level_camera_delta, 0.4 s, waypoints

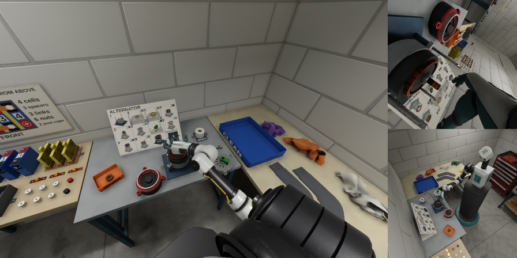R -97 536 518, -31 16 94, -94 12 -33, 96, tips 16 -11 123, 23 104 125, 6 101 126, -10 40 66, -22 39 59. Base. Head -37 41. Camera 733, 0 66 75, 100 0 0

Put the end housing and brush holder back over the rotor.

R509498505498494499498t499506501i501494501m501498499r500501499l501501500 B500500500
